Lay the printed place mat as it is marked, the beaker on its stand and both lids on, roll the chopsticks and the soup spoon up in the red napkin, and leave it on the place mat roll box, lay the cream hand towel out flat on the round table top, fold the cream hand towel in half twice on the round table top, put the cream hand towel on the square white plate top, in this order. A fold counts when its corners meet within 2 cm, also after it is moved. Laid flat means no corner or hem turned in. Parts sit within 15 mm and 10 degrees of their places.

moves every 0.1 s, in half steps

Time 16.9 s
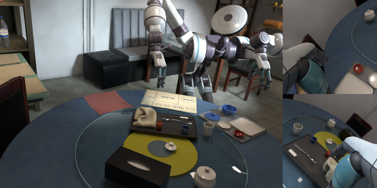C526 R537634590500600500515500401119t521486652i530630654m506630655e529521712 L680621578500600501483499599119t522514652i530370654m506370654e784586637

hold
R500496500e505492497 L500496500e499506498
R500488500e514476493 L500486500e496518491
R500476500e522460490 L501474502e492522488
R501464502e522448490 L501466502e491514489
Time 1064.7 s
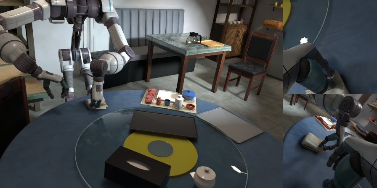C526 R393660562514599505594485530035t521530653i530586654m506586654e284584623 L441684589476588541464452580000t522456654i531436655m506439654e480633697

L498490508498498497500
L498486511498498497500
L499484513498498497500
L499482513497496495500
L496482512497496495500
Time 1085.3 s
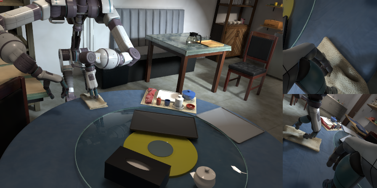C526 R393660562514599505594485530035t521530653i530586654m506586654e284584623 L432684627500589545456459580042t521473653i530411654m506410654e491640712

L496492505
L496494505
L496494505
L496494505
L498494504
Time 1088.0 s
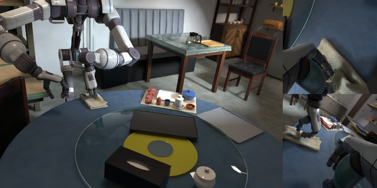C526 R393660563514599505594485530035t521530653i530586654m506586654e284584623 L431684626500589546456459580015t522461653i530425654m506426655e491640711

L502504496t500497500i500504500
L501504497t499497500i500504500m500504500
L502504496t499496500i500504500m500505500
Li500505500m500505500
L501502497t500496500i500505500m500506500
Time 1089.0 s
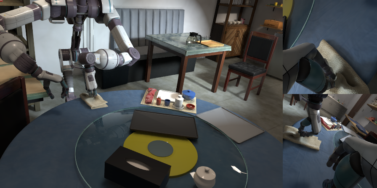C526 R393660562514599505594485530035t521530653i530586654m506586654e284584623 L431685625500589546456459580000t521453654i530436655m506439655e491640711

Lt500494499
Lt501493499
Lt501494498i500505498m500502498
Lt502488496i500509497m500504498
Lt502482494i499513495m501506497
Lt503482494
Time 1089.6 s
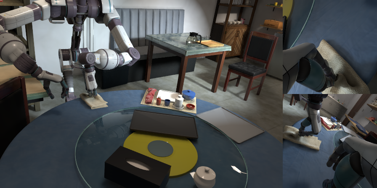C526 R393660562514599505594485530035t521530653i530586654m506586654e284584623 L432685625500589546456459580000t520449653i530438655m506441654e491640711

hold
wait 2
L502498499m500504497
L502496499t502491496i500502499m500498499
L502492496t502504499i500493501m500487502e507488493
L503488493t501512500i500486500m500484501e511478488
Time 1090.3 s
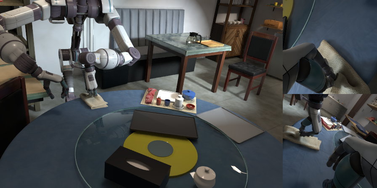C526 R393660562514599505594485530035t521530653i530586654m506586654e284584623 L432684625500589546456459580000t521450652i530434655m506433655e491639710

L506484491t501513501i500487501e515472486
L505484492t500500501i500499499m500501499e514474488
L504486495498504501500t500499500i500501499m500502499e513482491
L502486496497508502500t500501500i500499499m500498500
L500490500495514503500t500508500i500492500m500492500
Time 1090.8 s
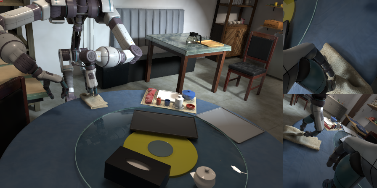C526 R393660562514599505594485530035t521530653i530586654m506586654e284584623 L433680623501590544459460582012t521458653i530426654m506426654e495634708

L497490502492518505500t500510500i500490500m500490500
L495494508489522505500t500511500i500489500m500489500
L494494509487526506500t500511500i500489500m500489500
L494494509488526508500t500511500i500489500m500489500
L494494509488526508500t500511500i500489500m500489500
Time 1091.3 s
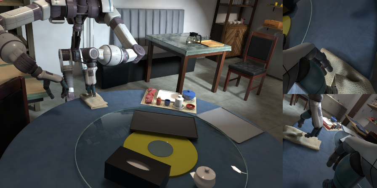C526 R393660562514599505594485530035t521530653i530586654m506586654e284584623 L431679624505594535480467592046t521475653i530409654m506408654e500633713

L494496509488526508500t500509500i500492500m500492500
L494496509488526508500m500495500
L494496509488526508500
L494496509488526508500
L494496509490526507500e526494526
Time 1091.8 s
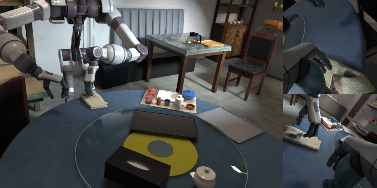C526 R393660562514599505594485530035t521530653i530586654m506586654e284584623 L430678626506597523504476597059t521482653i530403654m506402654e506634720

L494496509490526507500
L494494509488526508500
L495496510488524508500
L495494508488524508500
L495494508487526506500
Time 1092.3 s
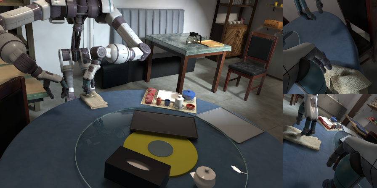C526 R393660562514599505594485530035t521530653i530586654m506586654e284584623 L428677628505599513524486596059t521482653i530402654m506402654e512633727

L495496508488526508500
L497498509488526508500
L494496509488526508500
L495496510488526508500
L495496508490524507500
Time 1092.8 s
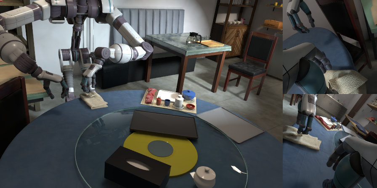C526 R393660562514599505594485530035t521530653i530586654m506586654e284584623 L427675629501600501549499587059t521482653i530402654m506402654e517632733

L497498507490522507500
L496498505492518505500
L498500504495512503500e512490507
hold
hold
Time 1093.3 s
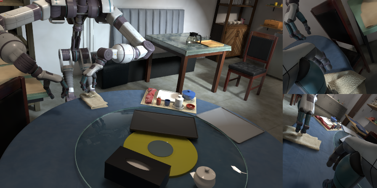C526 R393660562514599505594485530035t521530653i530586654m506586654e284584623 L426675630498600496558505581059t521482653i530402654m506402654e520630736

L500500500
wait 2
L500502500t500494500i500503500m500503500
L500506500i500505500m500505500
L500512500m500505500
L502516499t500499500i499500500m500499500
L503518501t501495499i500502500m500501500
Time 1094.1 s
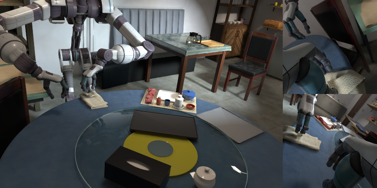C526 R393660562514599505594485530035t521530653i530586654m506586654e284584623 L426677630498600496558505581050t521476653i530407654m506406654e519631737

L501518502t500499500i500501500
L501518502t500498500i500502500m500501500
L500518500t500493499i500505499m500503499
L502518499t500501500i500500501m500500501
L500518500i500499500m500502500
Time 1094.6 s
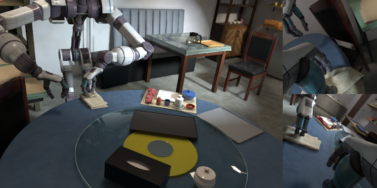C526 R393660562514599505594485530035t521530653i530586654m506586654e284584623 L426681630498600496558505581041t521471653i530410654m506408654e519632738

L502518499i500499500
L502518499
L503518501
L501518502
L500514500
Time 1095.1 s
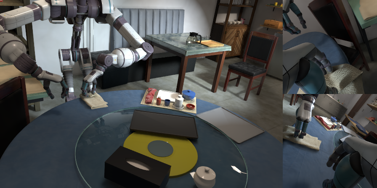C526 R393660562514599505594485530035t521530653i530586654m506586654e284584623 L427686630498600496558505581046t521475653i530409654m506409654e518634739

L500508500
L500504500
hold
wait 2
Lt500498500i500502500m500502500
Lt500495500m500501500
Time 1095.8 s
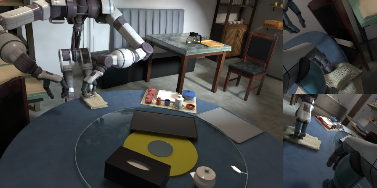C526 R393660562514599505594485530035t521530653i530586654m506586654e284584623 L427687630498600496558505581044t521474653i530410654m506410654e518635739

Lt500499500i500500501
Lt500498500i500501500
Lt500494499i500504499m500503500
Lt500498500i500504500
Lt500498500i500502500m500501500
Lt501492498i500506499m500502499
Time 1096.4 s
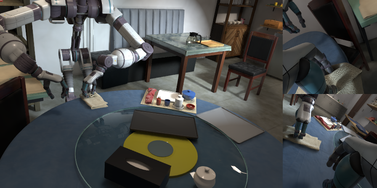C526 R393660562514599505594485530035t521530653i530586654m506586654e284584623 L427687630498600496558505581036t521469653i530414655m506412654e518635739

Lt500499500i500502500m500502500
Lm500500501
Lt500496500i500503500m500502500
Lt500501500i500501500m500502500
Lt500499500i500502500
